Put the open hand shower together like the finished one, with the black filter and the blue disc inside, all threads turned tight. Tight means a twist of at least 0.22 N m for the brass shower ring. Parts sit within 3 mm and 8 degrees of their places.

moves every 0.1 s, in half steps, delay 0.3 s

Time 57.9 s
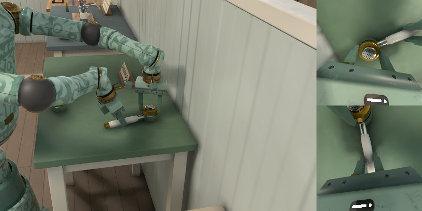C530 R477674515537591521550500413023e429606437 L501668528500600500402500521059e442607568

L500500500500606500500
L500500500499608499500
L499500501499608499500
L499500501500608500500
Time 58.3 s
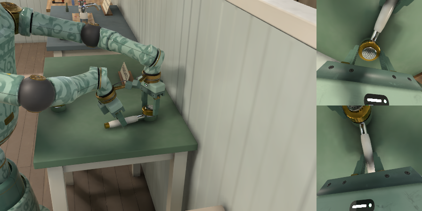C530 R477674515537591521550500413023e429606437 L501668528499600500452500588059e442609568

L500500500500608500500
L499500499500604500500
L499500499499584499500
L497498500499560499500
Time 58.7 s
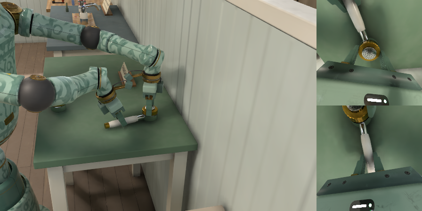C530 R477674515537591521550500413023e429606438 L501668528500600500518500598059e441610568

L499498501500532500500
hold
hold
hold
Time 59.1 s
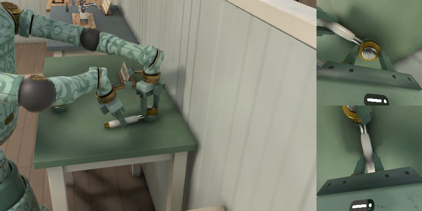C530 R477674515537591521550500413023e429606437 L501668528500600500566500575059e441612567

L499498499500500500510
hold
hold
hold
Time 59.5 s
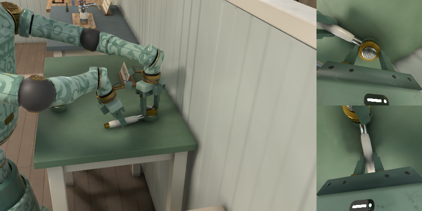C530 R477674515537591521550500413023e429606437 L501668528500600500568500573059e441612567

L500500500500488500500
L500500500500470500500e500490503
L497498500500444500500
L499496501500418500500
L499500501500400500500
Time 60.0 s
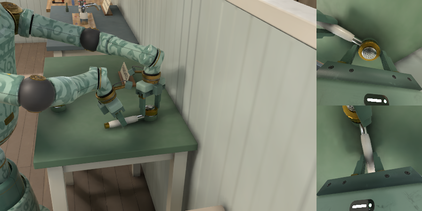C530 R477674515537591521550500413023e429606437 L501668528500600500566500575069e441612567

L500500500500394500500
L499498499500392500500
L499498499500392500500
L497498500500392500500
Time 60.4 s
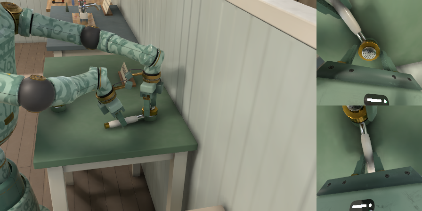C530 R477674515537591521550500413023e429606437 L501668528500600500509500600069e441610568

L499498501500392500500e501486504
L499498501500392500500
L499498499500392500500
L499498499500394500500
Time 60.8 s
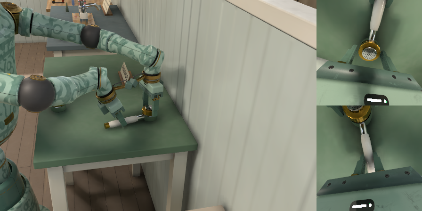C530 R477674515537591521550500413023e429606437 L501668528500600500444500583069e441609568

L499498499500394500500
L499500501500392500500
L499500501500392500500e501486501
L500498500500392500500
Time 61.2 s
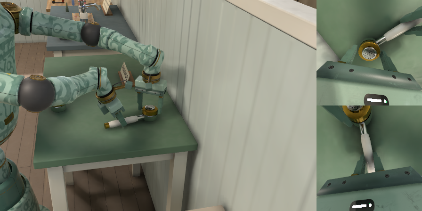C530 R477674515537591521550500413023e429606437 L501668528500600500402500521069e442607568

L499496499500392500500
L499498499500394500500
L499498499499394499500
L499498501499392499500
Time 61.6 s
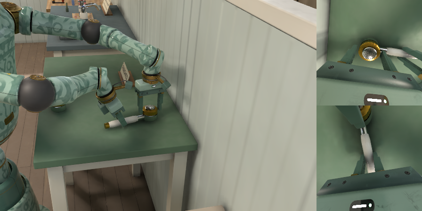C530 R477674515537591521550500413023e429606437 L501668528500600500416500446069e442604568

L499498501500392500500e503484500
L499498499499392501500
L499498499500392500500
L499498501500406500500
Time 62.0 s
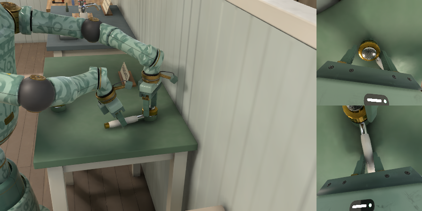C530 R477674515537591521550500413023e429606437 L501668528500600500477500403069e442603569

L499498501500428500500
L499500499500456500500
L499500499500480500500
hold
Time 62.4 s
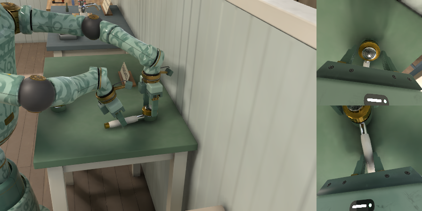C530 R477674515537591521550500413023e429606437 L501668528500600500549500413069e443600568

hold
L499498501500502500484
hold
hold
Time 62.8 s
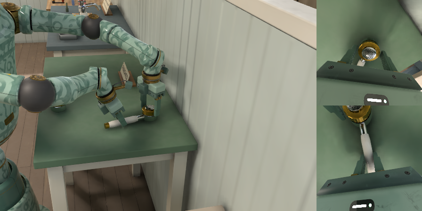C530 R477674515537591521550500413023e429606437 L501668528500600500566500425069e443600568

hold
hold
L499498499500500500490
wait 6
L497498500500520500500
L497498500500546500500
L497498500500576500500e499502501
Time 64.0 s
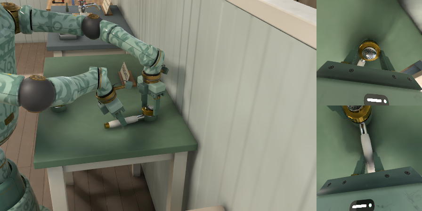C530 R477674515537591521550500413023e429606437 L501668528500600500565500424059e443600568

L499498499500598500500
L499498499500610500500
L497498500500612500500
L497498500500612500500
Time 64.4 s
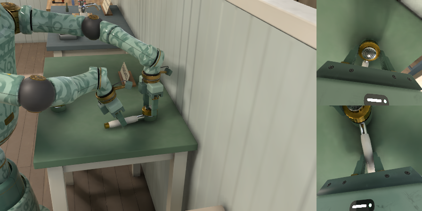C530 R477674515537591521550500413023e429606437 L501668528500600500540500408059e443600568

L497498500500612500500
L499498499500612500500
L497498500500612500500e500506500
L497498500500612500500
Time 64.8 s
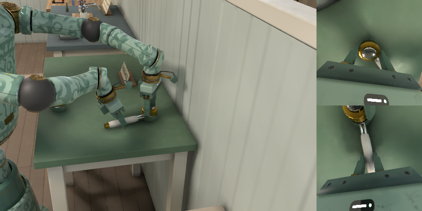C530 R477674515537591521550500413023e429606437 L501668528500600500462500407059e442603568

L497498500500612500500
L499498499500612500500
L499498499500612500500
L499498499500612500500
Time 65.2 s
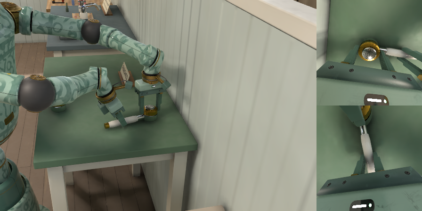C530 R477674515537591521550500413023e429606437 L501668528500600500407500463059e442605569

L497498500500612500500
L497498500500612500500e500504500
L497498500500612500500
L497498500500612500500
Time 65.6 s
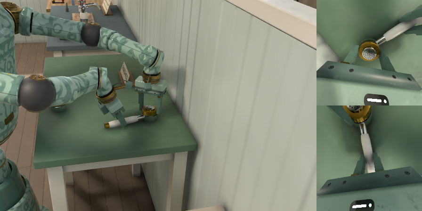C530 R477674515537591521550500413023e429606437 L501668528500600500409500541059e442608568

L499498499501610499500
L499498499501598499500
L497498500500584500500
L499498501500570500500
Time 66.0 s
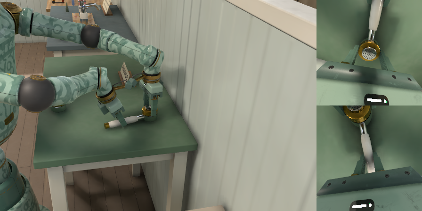C530 R477674515537591521550500413023e429606437 L501668528500600500476500597059e441610568

L499498501500558500500
L499498499500548500500
L499498499500540500500
L497498500500526500500
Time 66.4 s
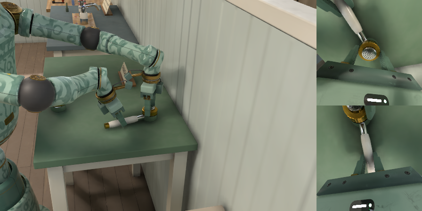C530 R477674515537591521550500413023e429606437 L501668528500600500528500596059e441611568

L499498501
hold
hold
hold
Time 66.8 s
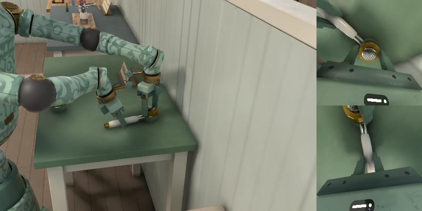C530 R477674515537591521549500413023e429606438 L501668528500600500553500585059e441612567

L499498501500508500500
L499498501500514500500
L499498501500518500500
L500498500501518499500
hold
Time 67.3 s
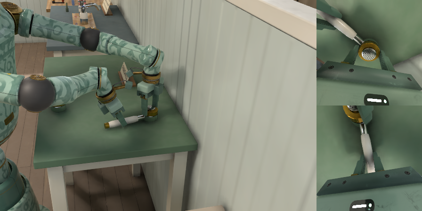C530 R477674515537591521549500413023e429606438 L501668528500600500555501584059e441612567

L497498500500506500500
hold
hold
R499498499500498500527 L497498500500504500519
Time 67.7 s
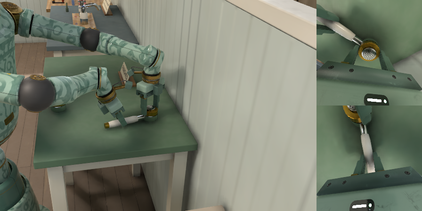C530 R477674515537591521549500413023e429606438 L501668528500600500562500578059e441612567

hold
hold
L500500500
R499494501 L500496500
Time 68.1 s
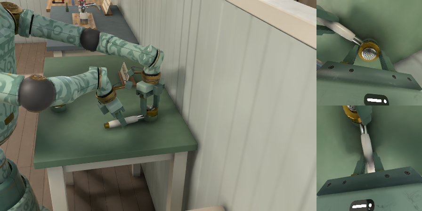C530 R477673514537591521549500413046e429606437 L501668528500600500563500577078e441612567

R499470501 L500470500e504478504
R499442499 L499440501
R499416490 L499416510
R497410483 L500410517
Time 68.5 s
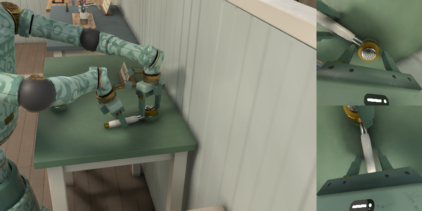C530 R477673515537591521550500413050e429605437 L501668528500600500564500577078e441612567

R497426477 L503426523
R496452476 L501452524
R497478486 L500478514
R499492496
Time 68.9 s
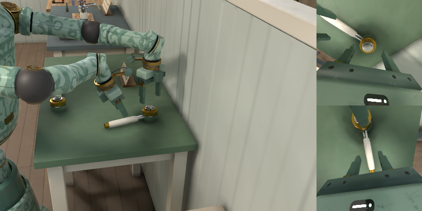C530 R477658513537591521550500413050e430597434 L501653530500600500564500577078e442604570

hold
hold
R499498499
hold
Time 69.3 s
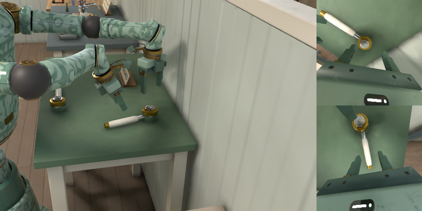C530 R476652510537591521550500413050e429593430 L502647533500600500564500577078e442601572

hold
hold
L499498501
hold
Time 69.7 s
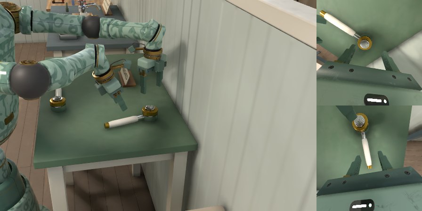C530 R476652510537591521550500413050e429593430 L502647533500600500564500577078e442601572

hold
hold
hold
hold
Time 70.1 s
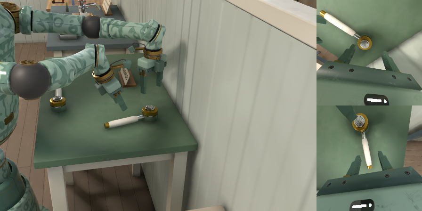C530 R476652510537591521550500413050e429593430 L502647533500600500564500577078e442601572

done
